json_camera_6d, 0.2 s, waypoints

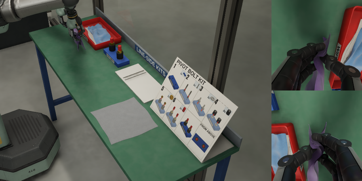R -352 -322 2120, 9 72 69, -86 41 -32, 0, tips 0 -8 143, 23 0 143, 0 8 148, -23 -4 144. L -442 -423 2240, 9 73 68, 85 -41 33, 0, tips 0 15 143, 23 7 143, 0 -2 147, -23 4 143. Base. Camera 1224, 0 -77 -64
{"right": {"position": [-0.352, -0.322, 2.120], "rotation": [0.506, 0.560, -0.656, -0.858, 0.405, -0.315], "gripper": 0.000, "thumb": [0.000, -0.008, 0.143], "index": [0.023, 0.000, 0.143], "middle": [0.000, 0.008, 0.148], "ring": [-0.023, -0.004, 0.144]}, "left": {"position": [-0.442, -0.423, 2.240], "rotation": [-0.520, -0.550, 0.653, 0.849, -0.414, 0.328], "gripper": 0.000, "thumb": [0.000, 0.015, 0.143], "index": [0.023, 0.007, 0.143], "middle": [0.000, -0.002, 0.147], "ring": [-0.023, 0.004, 0.143]}, "base": [0.000, 0.000, 0.000]}

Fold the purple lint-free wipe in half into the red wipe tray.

{"right": {"position": [-0.352, -0.330, 2.136], "rotation": [0.505, 0.559, -0.657, -0.857, 0.414, -0.307], "gripper": 0.000, "thumb": [0.000, 0.004, 0.137], "index": [0.023, 0.000, 0.144], "middle": [0.000, -0.007, 0.142], "ring": [-0.023, -0.006, 0.143]}, "left": {"position": [-0.442, -0.431, 2.257], "rotation": [-0.520, -0.553, 0.651, 0.848, -0.421, 0.320], "gripper": 0.000, "thumb": [0.000, 0.006, 0.140], "index": [0.023, 0.008, 0.142], "middle": [0.000, 0.007, 0.143], "ring": [-0.023, 0.005, 0.143]}, "base": [0.000, 0.000, 0.000]}
